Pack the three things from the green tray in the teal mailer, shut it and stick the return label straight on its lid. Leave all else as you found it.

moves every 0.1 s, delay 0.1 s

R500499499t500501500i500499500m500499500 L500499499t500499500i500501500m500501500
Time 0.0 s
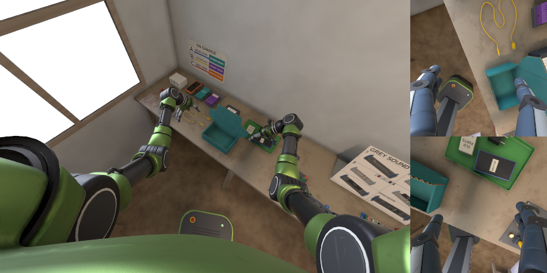C560 R594709366500600509599501488126t500425646i512574647m488574647e580646278 L478697407503599511589492544126t500575645i512426647m488426647e456641306

R511494496500501500500t500509500i500491500m500491500 L498491487504507502500t500491500i500509500m500509500
R529486492500504500500t500512500i500488500m500488500 L495479468511519505500t500488500i500512500m500512500
R544479488501506500500t500511499i500489499m500489499 L493470451517529507500t500489500i500511500m500511500
R551476485501507499500t500510499i500490499m500490499 L492465443520533508500t500489500i500511500m500511500
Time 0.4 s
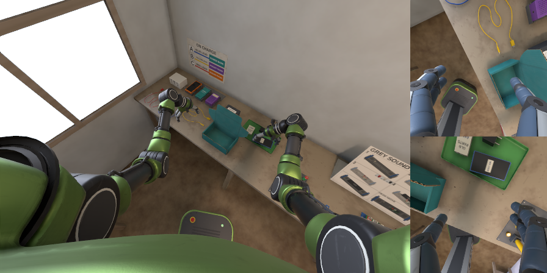C560 R602705363500600509599501484108t500437646i512562647m488562647e583645276 L477691398502598521596493527109t500564646i512438647m488438647e456647295

R553476485501507499500t500511500i500489500m500489500 L491463442521535506500t500489500i500511500m500511500
R553477486500507499500t500512500i500488500m500488500 L490464443521535504500t500489500i500511500m500511500
R552477487500507499500t500512500i500488500m500488500 L489465444521535501500t500489500i500511500m500511500
R552477487500507499500t500512500i500488500m500488500 L489466445521535499500t500489500i500511500m500511500
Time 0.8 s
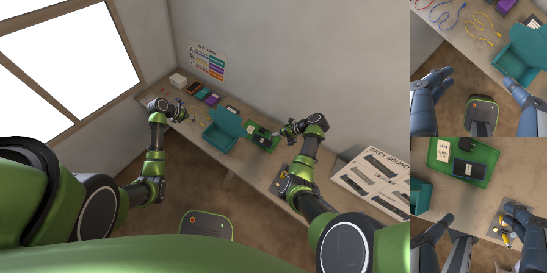C559 R618698360501599510597501477084t500448645i512550647m488550647e588644277 L474680382507591542599497489086t500552646i512449647m488449647e454654280

R552476487500507499500t500512500i500489500m500489500 L491473457516528498500t500489500i500511500m500511500
R552476486500507499500t500510500 L495484474509516499500t500489500i500511500m500511500
R552476486500507499500t500503500i500497500m500497500 Lt500489500i500512500m500512500
R552476487500507499500t500509498i500493499m500493499 L500498497501502500500t500496499i500503499m500503499
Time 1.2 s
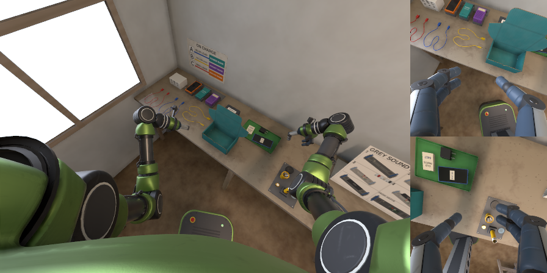C559 R637690356503599510595500469059t500462645i512538647m488538647e597641278 L473671369523582553592500460060t500539646i512462647m488462647e452657267

R541482490500505500500t500501500i500499500m500499500 Lt500484497i500513498m500513498
R523489493t500499500 Lt500497500i500502500m500502500
R507495496 Lt500486497i500512498m500512498
Lt500503501i500499501m500499501
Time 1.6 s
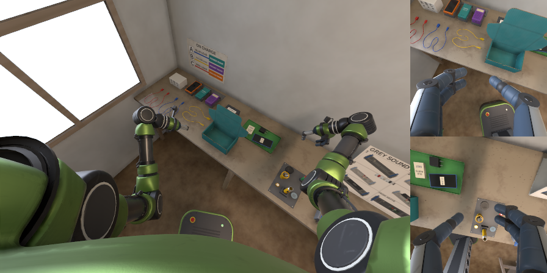C559 R650685353503599510593501464056t500463645i512536646m488536646e604636278 L472671369523582553591501459041t500528645i512471646m488471646e452657266

hold
L498500499
hold
hold
R499499499 L498500499
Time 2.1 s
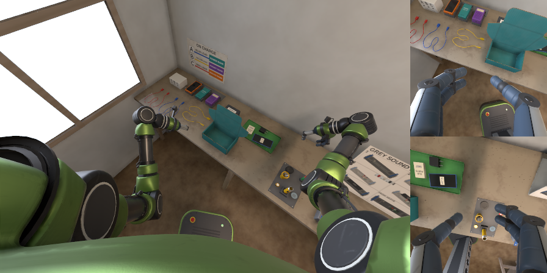C559 R650684353504599510593500464057t500462645i512537647m488537647e605636278 L472671369523582553591501459043t500530645i512471647m488471647e452657266

R498498499
hold
hold
hold
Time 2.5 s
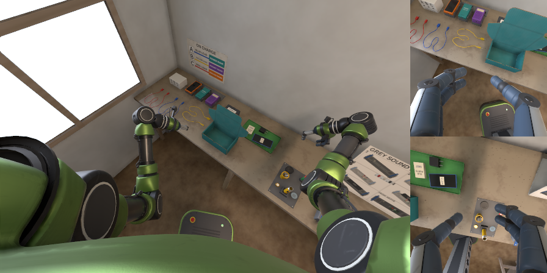C559 R650684353504599510593500464057t500462645i512537647m488537647e605636278 L472671369523582553591501459043t500531645i512470647m488470647e452657266

hold
L499499499 B501502500
B505507498
B511514496
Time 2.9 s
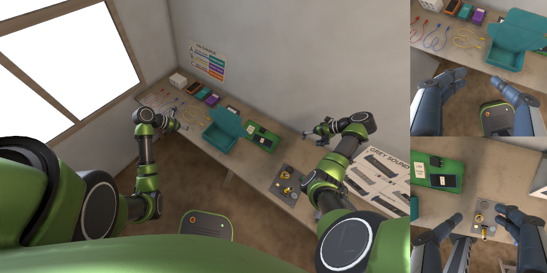C559 R650684353503599510593501464057t500462645i512537647m488537647e604636278 L472671369523582553591501459043t500531645i512470647m488470647e452657266

B516521495
L496502503499500499500 B521527494
B525533492
B529539491
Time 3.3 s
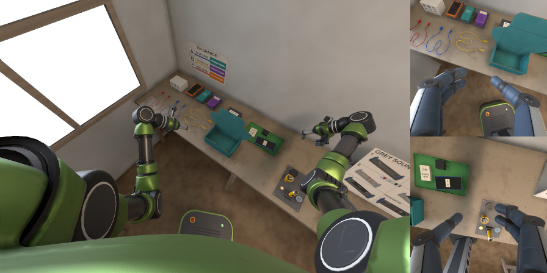C559 R649684354503599510593501464057t500462645i512537647m488537647e605636278 L471671370523582553591500459043t500531645i512470647m488470647e452657266

B533543489
B536547488
B539550488
B541553487
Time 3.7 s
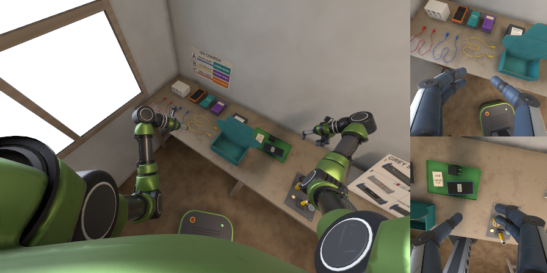C559 R650684353503599510593501464057t500462645i512537647m488537647e604636279 L472671369523582553591500459043t500531645i512470647m488470647e451657267

B542554487
B542555487
B542555487
B542554486
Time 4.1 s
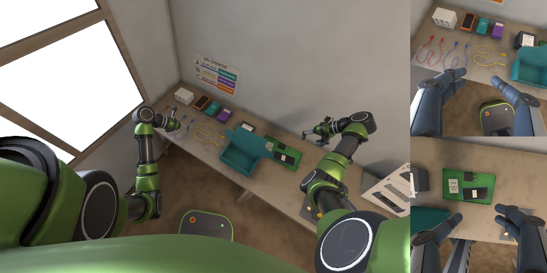C559 R650684353504599510593500464057t500462645i512537647m488537647e605636278 L472671369523582552591500459043t500531645i512470647m488470647e452657266

B540552487
L500499498 B538549488
B535546489
B532542490
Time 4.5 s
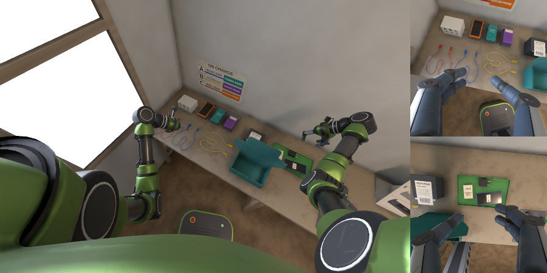C560 R650684352504599510593500464057t500462645i512537647m488537647e607636276 L472671368524582552591500459043t500531645i512470647m488470647e455657263

B528537491
B524531492
B519525494
B514518495
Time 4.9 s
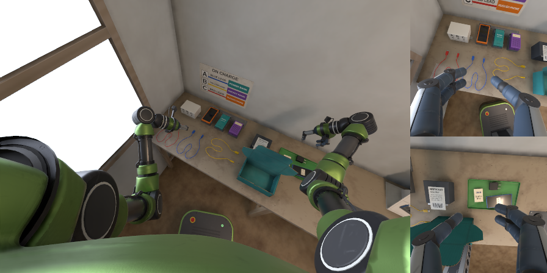C560 R650684352504599510593500464057t500462645i512537647m488537647e606636277 L473671368524582552591500459043t500531645i512470647m488470647e453657265

B509511497
B504505499
hold
hold
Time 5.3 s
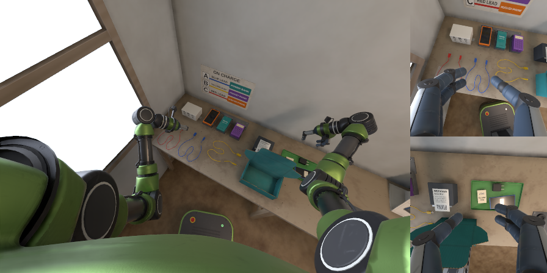C560 R650684352504599510593500464057t500462645i512537647m488537647e605636277 L472671368524582552591500459043t500531645i512470647m488470647e452657265

hold
hold
hold
hold
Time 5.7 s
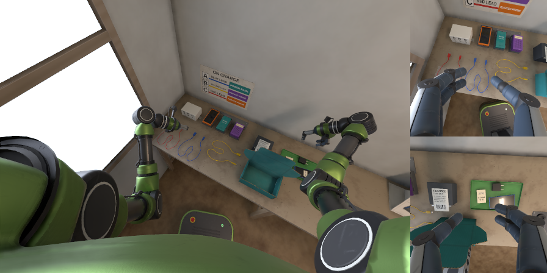C559 R650684353503599510593501464057t500462645i512537647m488537647e604636278 L472671369523582553591500459043t500531645i512470647m488470647e452657267

hold
hold
hold
R499500499 L499500499
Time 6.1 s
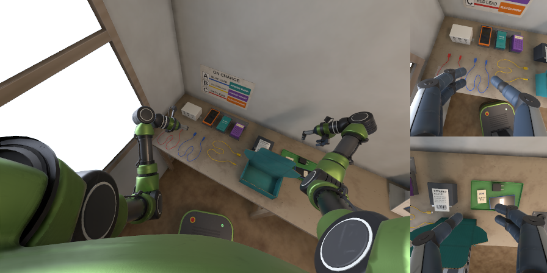C559 R650684353504599510593500464057t500462645i512537647m488537647e605636278 L472671368523582553591500459043t500531645i512470647m488470647e452657266

R499504499e501504502 L499505499e500505502
R499511500e501511502 L499512500e500512502
R499519499e501519501 L499519499e500520502
R499525499e500523501 L499525499e500524501
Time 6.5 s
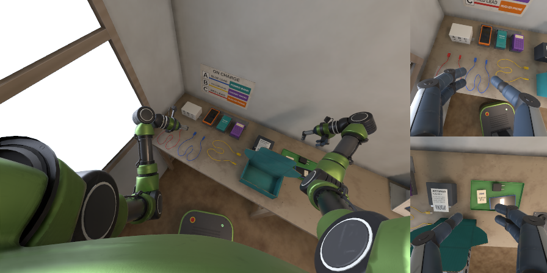C559 R650684353503599510593500464057t500462645i512537647m488537647e605636278 L472672369523582552591500459043t500531645i512470647m488470647e452657266

R499530499e500525501 L499531499e500526499
R499529499e500525501 L499530499e500526500
R499526499e500525501 L499527499e500526501
R499524499e500525501 L499524499e500525502
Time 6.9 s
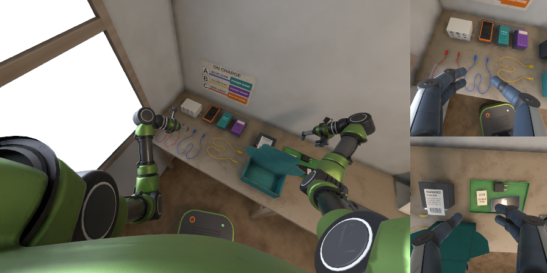C559 R650686353503599510593500463057t500462645i512537647m488537647e605635278 L472673369523582552591500459043t500531645i512470647m488470647e452656266

R499524499e500524501 L499524499e500525502
R499524499e500524501 L499525499e500525501
R499524499e500524501 L499525499e500525501
R499524499e500524501 L499524499e500525501
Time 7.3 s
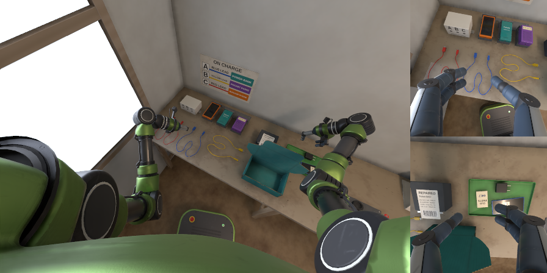C559 R650686353504599510593500464057t500462645i512537647m488537647e605636278 L472673369523582553591500459043t500531645i512470647m488470647e452657266

R499524499e500524501 L499524499e500525501
R499524499e500524501 L499524499e500525502
R499524499e500524501 L499525499e500525501
R499524499e501524501 L499524499e500525501
